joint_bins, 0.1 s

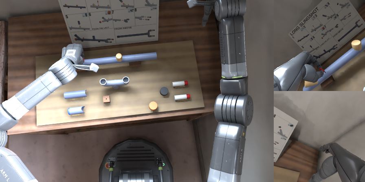R joints 90 17 -40 37 36 -76 15, 740 -274 276, 5 -1 -100, 99 -11 5, 96, tips 15 -12 123, 21 106 124, 4 106 125, -13 107 122, -28 104 102. L joints 94 46 -100 93 56 -57 61, 603 226 124, 6 1 -100, -100 -1 -6, 0, tips 15 -38 124, 17 -55 125, 7 -45 63, -10 -43 56, -22 -42 51. Torso joints 278. Base. Camera 267 -2 1019, 21 -1 -98, -2 -100 1

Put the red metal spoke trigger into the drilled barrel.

128 128 128 128 128 128 128 255 128 128 128 128 128 128 128 128 128 128 128 128 128 128 128 126 128 128 127 126 129 129 0 128 128 128 128 128 128 128 128 128 128 128 128 128 128 128 128 128 128 128
